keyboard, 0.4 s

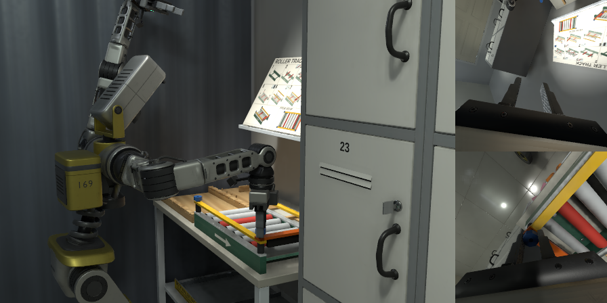R 87 433 1306, 0 100 0, 22 0 98, 27. L -179 -207 1808, 79 28 -54, 52 13 84, 41. Camera 551, 0 16 99, 100 1 0

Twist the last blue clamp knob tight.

R> r1 e47 x10
